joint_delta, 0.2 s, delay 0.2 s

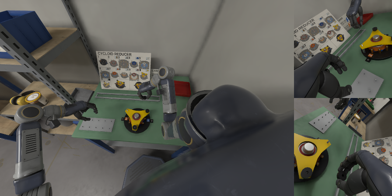R joints 27 22 2 105 38 -111 -57, 432 -269 113, 0 -1 -100, 67 74 -1, 16, tips 15 31 124, 24 62 125, 6 63 125, -10 43 56, -22 42 51. L joints 29 42 -43 82 71 -87 -40, 495 63 130, -13 -22 -97, -36 92 -16, 36, tips 15 -21 124, 24 -72 125, 6 -73 125, -10 -41 66, -22 -38 59. Torso joints 631. Base. Head -36 53. Camera 94 -44 644, 49 -35 -80, -58 -81 0

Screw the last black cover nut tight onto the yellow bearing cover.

R399531427459552488467485t501526489i498487495m500486494r500499500l501499500 L500500500500500500500499t501500500i500500500m500500500r500500500l500500500 B500500500
